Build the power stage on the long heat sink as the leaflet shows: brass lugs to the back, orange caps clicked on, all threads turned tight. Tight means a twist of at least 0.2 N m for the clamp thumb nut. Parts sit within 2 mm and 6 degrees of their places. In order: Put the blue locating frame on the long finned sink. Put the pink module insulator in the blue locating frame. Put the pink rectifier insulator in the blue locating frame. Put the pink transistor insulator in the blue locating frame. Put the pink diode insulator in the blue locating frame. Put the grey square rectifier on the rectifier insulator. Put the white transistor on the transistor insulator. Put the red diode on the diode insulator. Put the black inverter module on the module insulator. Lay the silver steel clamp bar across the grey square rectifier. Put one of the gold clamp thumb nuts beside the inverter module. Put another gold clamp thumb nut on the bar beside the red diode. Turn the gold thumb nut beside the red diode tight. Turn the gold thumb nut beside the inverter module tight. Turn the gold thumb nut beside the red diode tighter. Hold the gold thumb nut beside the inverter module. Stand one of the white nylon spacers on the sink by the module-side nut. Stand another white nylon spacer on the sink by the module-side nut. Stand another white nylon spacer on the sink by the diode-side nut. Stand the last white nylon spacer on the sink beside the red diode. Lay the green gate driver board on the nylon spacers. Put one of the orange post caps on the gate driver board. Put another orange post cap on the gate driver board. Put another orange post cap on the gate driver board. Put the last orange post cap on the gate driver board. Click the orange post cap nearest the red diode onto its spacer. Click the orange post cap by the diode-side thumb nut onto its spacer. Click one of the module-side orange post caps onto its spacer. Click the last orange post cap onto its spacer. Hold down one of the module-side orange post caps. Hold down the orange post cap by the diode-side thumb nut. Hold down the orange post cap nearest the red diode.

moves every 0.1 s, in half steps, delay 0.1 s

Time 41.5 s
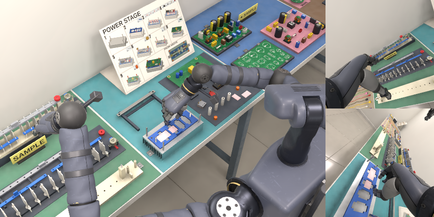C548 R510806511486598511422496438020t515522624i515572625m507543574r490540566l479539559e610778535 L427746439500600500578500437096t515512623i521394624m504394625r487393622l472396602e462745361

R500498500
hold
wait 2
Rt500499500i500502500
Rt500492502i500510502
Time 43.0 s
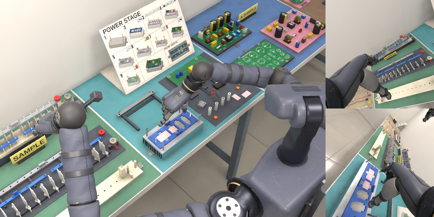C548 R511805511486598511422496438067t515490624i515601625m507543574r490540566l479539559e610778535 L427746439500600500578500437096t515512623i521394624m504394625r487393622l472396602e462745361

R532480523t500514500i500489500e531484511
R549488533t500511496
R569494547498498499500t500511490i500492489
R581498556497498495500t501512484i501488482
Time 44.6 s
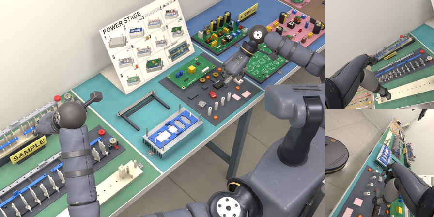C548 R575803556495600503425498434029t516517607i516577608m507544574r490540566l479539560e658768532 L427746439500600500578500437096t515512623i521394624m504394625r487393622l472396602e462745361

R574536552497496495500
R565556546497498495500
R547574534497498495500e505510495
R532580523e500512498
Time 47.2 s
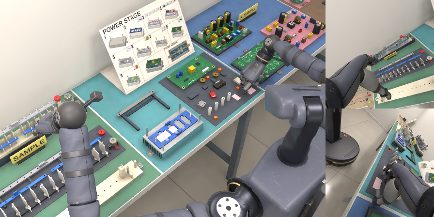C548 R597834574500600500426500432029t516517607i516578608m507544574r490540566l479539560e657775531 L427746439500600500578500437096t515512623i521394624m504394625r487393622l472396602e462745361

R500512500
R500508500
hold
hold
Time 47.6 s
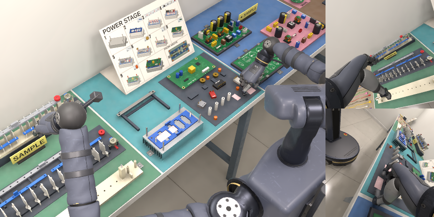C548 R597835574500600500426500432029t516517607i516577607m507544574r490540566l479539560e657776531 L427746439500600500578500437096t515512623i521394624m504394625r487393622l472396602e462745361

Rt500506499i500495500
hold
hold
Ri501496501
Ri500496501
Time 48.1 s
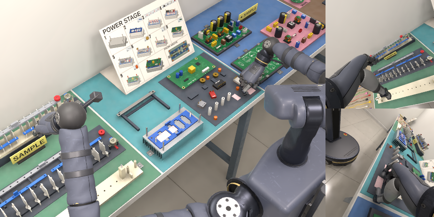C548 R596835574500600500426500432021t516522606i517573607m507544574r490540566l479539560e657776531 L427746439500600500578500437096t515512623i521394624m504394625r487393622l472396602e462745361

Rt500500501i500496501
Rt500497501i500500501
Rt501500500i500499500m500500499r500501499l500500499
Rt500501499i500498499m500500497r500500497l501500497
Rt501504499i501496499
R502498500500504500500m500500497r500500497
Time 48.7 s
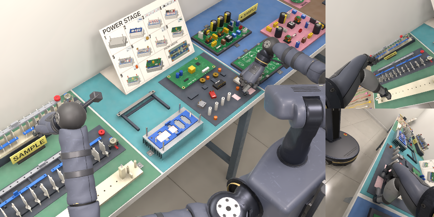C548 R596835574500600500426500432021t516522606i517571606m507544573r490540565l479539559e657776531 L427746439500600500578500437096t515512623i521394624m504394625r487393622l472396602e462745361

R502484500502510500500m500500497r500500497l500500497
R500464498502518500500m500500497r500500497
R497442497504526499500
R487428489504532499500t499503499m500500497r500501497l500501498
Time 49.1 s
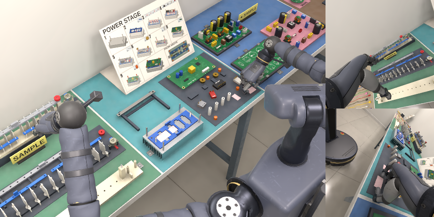C548 R596830574501600501420501440020t517522606i517571607m507544569r491540561l479539555e662773529 L427746440500600500578500437096t515512623i521394624m504394625r487393622l472396602e462745361

R473416480504534499500e538460489
R453422466504534499500e531462491
R435440454504534499500m500501498r499501499l500501499
R425464444504534499500
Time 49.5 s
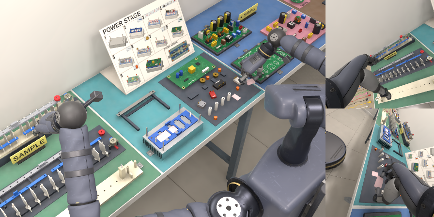C548 R589814568503600504408504461020t516522607i517571607m507544566r491541558l479540553e668766528 L427746439500600500578500437096t515512623i521394624m504394625r487393622l472396602e462745361

R418482442504534499500
R415494438504534499500
R415498438504534499500
R415500438504534499500
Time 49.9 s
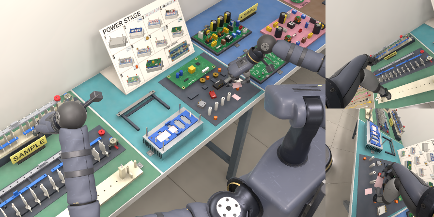C548 R572811556505600507401506485020t516522607i517571607m507545565r490541558l478541552e664767530 L427746439500600500578500437096t515512623i521394624m504394625r487393622l472396602e462745361

R415500438504534499500
R413500439504534499500
R413500439504534499500
R415500438504534499500
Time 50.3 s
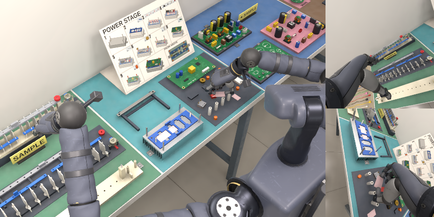C548 R556811545508599508400507507020t516522607i517571607m507545565r490541558l478541552e655771533 L427746439500600500578500437096t515512623i521394624m504394625r487393622l472396602e462745361

R415500438506534501500e397520517
R415500438506534499500
R415502438504534499500
R418508442504536499500
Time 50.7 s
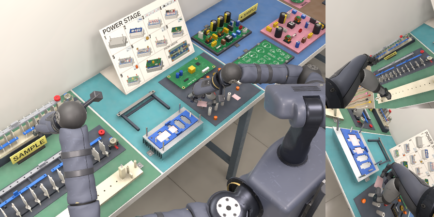C548 R536811530511599509406508534020t516522607i517571607m507545565r490541558l478541552e627778537 L427746439500600500578500437096t515512623i521394624m504394625r487393622l472396602e462745361

R423516445506534499500
R435526454506534499500
R453536468504534501500
R473538480504534499500
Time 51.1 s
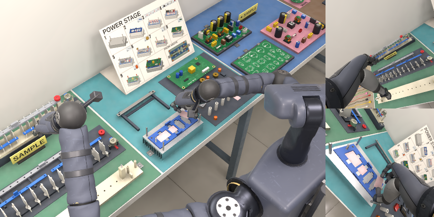C548 R521815519515598509418507557020t516522607i517571607m507545565r490541558l478541552e605783532 L427746439500600500578500437096t515512623i521394624m504394625r487393622l472396602e462745361

R490532492506534499500
R497522497504526499500
hold
hold
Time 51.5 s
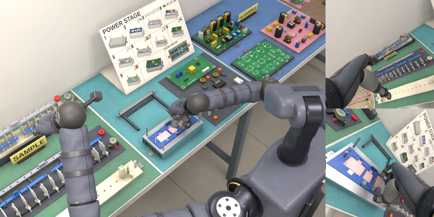C548 R518821517517598509432506573020t516522607i517571607m507545565r490541558l478541552e599786529 L427746439500600500578500437096t515512623i521394624m504394625r487393622l472396602e462745361

hold
hold
R504504501497504505500e509498504
R506506501492506508500
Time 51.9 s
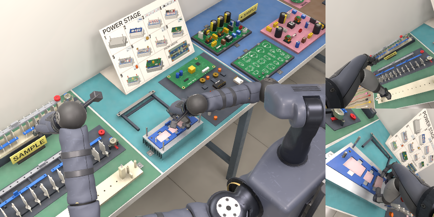C548 R518821517516598508432505574020t516522607i517571607m507545565r490541558l478541552e600786529 L427746439500600500578500437096t515512623i521394624m504394625r487393622l472396602e462745361

R504508501
R502508500
R499506502
R497504503
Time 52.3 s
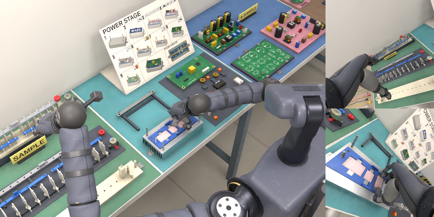C548 R519823517514599505433506574020t516522607i517571607m507545565r490541558l478541552e602787529 L427746439500600500578500437096t515512623i521394624m504394625r487393622l472396602e462745361

R498502500503500503500
R500502498508500508500
R499502496
R497502495
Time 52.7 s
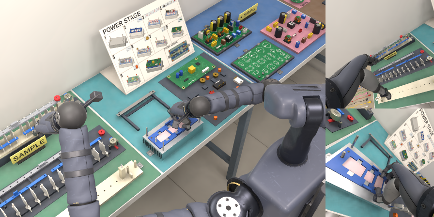C548 R518823517510599508433501574020t516522607i517571607m507545565r490541558l478541552e602787529 L427746439500600500578500437096t515512623i521394624m504394625r487393622l472396602e462745361

hold
hold
hold
Rt501501500i500498500
Rt499500500i500499500
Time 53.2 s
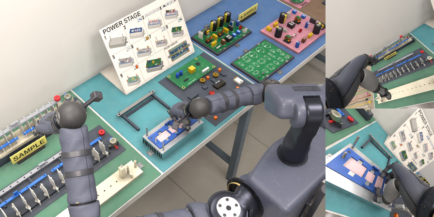C548 R518823517510599508433501575020t516522607i517571607m507545565r490541558l478541552e602788529 L427746439500600500578500437096t515512623i521394624m504394625r487393622l472396602e462745361

Rt500498500i500502500
Rt500497500i500503500
R500500500t500495500i500505500
Rt498496500
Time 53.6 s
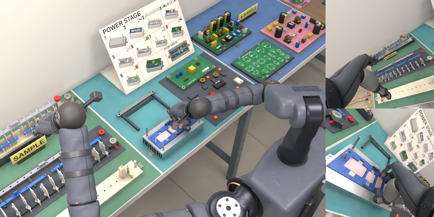C548 R518823517510599508433501574025t516519607i517573607m507545565r490541558l478541552e602788529 L427746439500600500578500437096t515512623i521394624m504394625r487393622l472396602e462745361

Rt499497500i499504500
Rt500499500
R500498500
R500494500i500502501
R500486500i500501501
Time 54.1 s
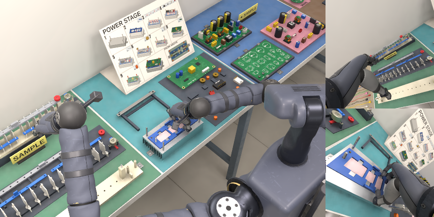C548 R518823517510599508433501574029t515517607i516576607m507545565r490541558l478541552e602788529 L427746439500600500578500437096t515512623i521394624m504394625r487393622l472396602e462745361

R500480500i500499500m500499505r500500503l500500502
R500482500i500499500m500499507r500500504l500499503
R500490500m500499507r500499503
Rm500500505r500500502
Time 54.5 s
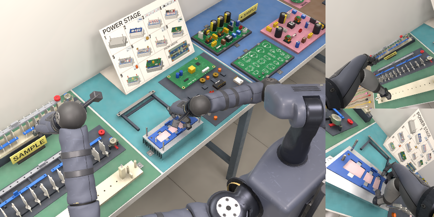C548 R518820517510599508433501574029t515517607i516577607m507544569r490541560l478541554e601786529 L427746439500600500578500437096t515512623i521394624m504394625r487393622l472396602e462745361

Rr500500502l500500502
Rt501500500r500500502
R502494500t501501500i500499500r500499504l501499504
R504480501t500504499i500496499m500500499r500500501l501499501
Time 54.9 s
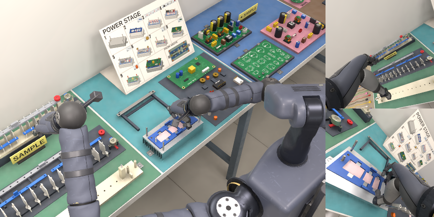C548 R518819517510599508433501574029t516517607i516577607m507544574r490541563l478540557e601786529 L427746439500600500578500437096t515512623i521394624m504394625r487393622l472396602e462745361

R513466509t500501500i500499500m500500501r500500502l501499502
R526458521
R546458536
R566466550497500503500e579478528
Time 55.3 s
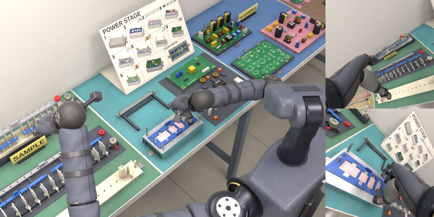C548 R520813519510599508433501574026t516518606i516575607m507544574r490540565l479539559e603784531 L427746439500600500578500437096t515512623i521394624m504394625r487393622l472396602e462745361

R578478559497498505500
R583490564497498505500
R585498564497498503500
R585498564497498503500
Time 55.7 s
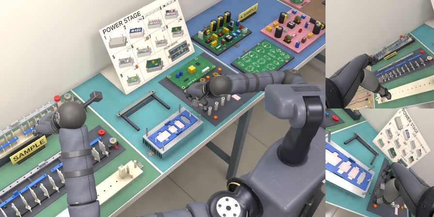C548 R538808532507600506433500574026t516518607i516575607m507544575r490540566l479539560e629779536 L427746439500600500578500437096t515512623i521394624m504394625r487393622l472396602e462745361

R583498564497498503500
R583500564497498503500
R583502564497498503500e608464480
R585502564497498505500e605458473
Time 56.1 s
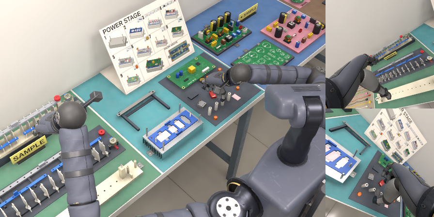C548 R556808546505600504431500573026t516518607i516575607m507544575r490540566l479539560e653774533 L427746439500600500578500437096t515512623i521394624m504394625r487393622l472396602e462745361

R583508562497498505500e597456468
R580522561497498503500
R571540555497498503500
R556558544497498505500
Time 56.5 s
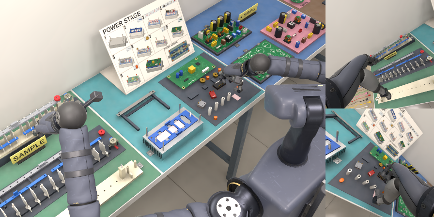C548 R573811559502600502430500571026t516518607i516575607m507544575r490540566l479539560e670766526 L427746439500600500578500437096t515512623i521394624m504394625r487393622l472396602e462745361

R538566530
R523564517498500500500
R510552506
R502538501
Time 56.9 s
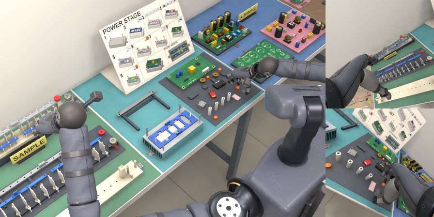C548 R580823564500600500429500571026t516518607i516575607m507544575r490540566l479539560e674766524 L427746439500600500578500437096t515512623i521394624m504394625r487393622l472396602e462745361

R500522500
R500510500
hold
hold
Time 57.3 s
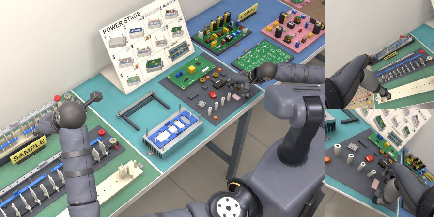C548 R580829565500600500430500571026t516518607i516575607m507544575r490540566l479539560e674767524 L427746439500600500578500437096t515512623i521394624m504394625r487393622l472396602e462745361

hold
R500512500
R500524500
R500528500
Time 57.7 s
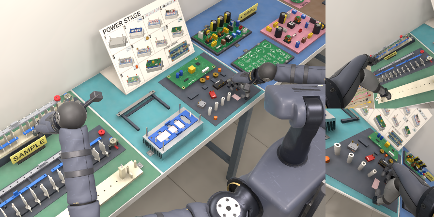C548 R580831564500600500429500571026t516518607i516575607m507544575r490540566l479539560e673768524 L427746439500600500578500437096t515512623i521394624m504394625r487393622l472396602e462745361

R500524500
R500518500
R500512500
hold
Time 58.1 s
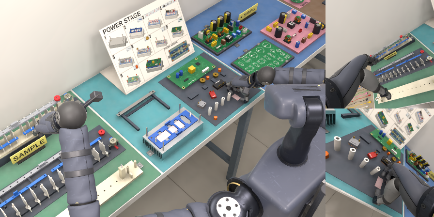C548 R580835565500600500430500571026t516518606i516575607m507544575r490540566l479539560e673769524 L427746439500600500578500437096t515512623i521394624m504394625r487393622l472396602e462745361

Ri500501501
R500506498500500500500
hold
hold
Rt501504500i500497501
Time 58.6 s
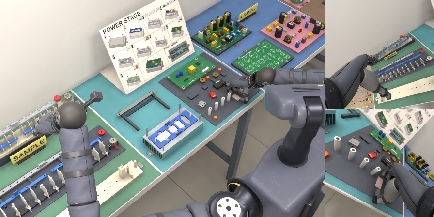C548 R580835565500600500430500571026t516518606i516575607m507544575r490540566l479539560e673769524 L427746439500600500578500437096t515512623i521394624m504394625r487393622l472396602e462745361

Rt501505500i500496501
R500506500i500495501
Ri501495500
Ri500495500
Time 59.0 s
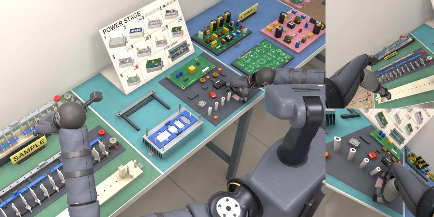C548 R580835565500600500430499571020t516522606i517570607m507544575r490540566l479539560e673769524 L427746439500600500578500437096t515512623i521394624m504394625r487393622l472396602e462745361

Rt500501500i500495500
Rt500496500i501496501
Rt500499500i500500501
Rt500503499i500498499m500500498r500500498l500501498
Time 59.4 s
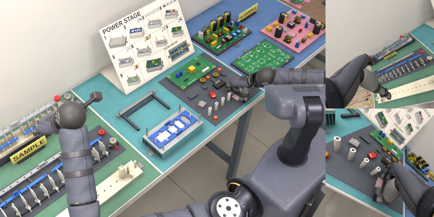C548 R580835565500600500430500571019t517521606i518566607m507544575r490540566l479539560e673770524 L427746439500600500578500437096t515512623i521394624m504394625r487393622l472396602e462745361

R501504498t500506499i500498499m500500497r500500497l501500497
R502502500m500500497l501500497
R500492500t500503499m500500497r500500497l501500497
R500476500m500500497r500500497
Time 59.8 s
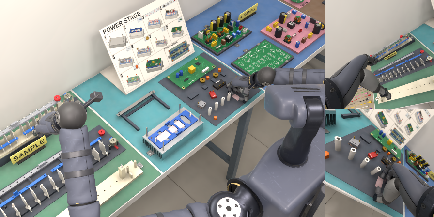C548 R580835564500600500430500571017t517524606i517568608m507544571r490540563l479539556e673769524 L427746439500600500578500437096t515512623i521394624m504394625r487393622l472396602e462745361

R498454499m500500497l500500498
R495436495502500500500m500500497r500500497l500501498
R482422486503500497500
R467418475502500493500m500500497r500501498l500501498
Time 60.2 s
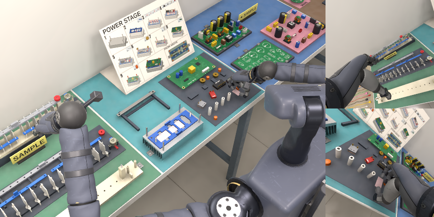C548 R579822563501600502430499571017t517524607i517568608m507544567r490540559l479540554e673766524 L427746439500600500578500437096t515512623i521394624m504394625r487393622l472396602e462745361

R447430461502500491500
R433448450504500493500
R423470445504500493500m500501499r500501499l500501499e418528536
R420486441504500493500
